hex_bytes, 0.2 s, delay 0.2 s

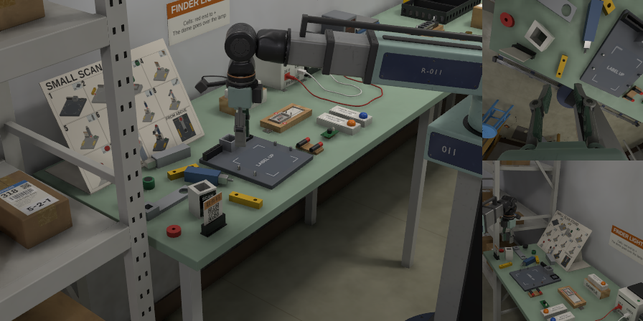R -5 743 1454, 0 100 0, 15 0 99, 40. Base. Camera 926, -1 49 87, 100 1 0

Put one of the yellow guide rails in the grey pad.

7F18458F98047F58D59F6800800800
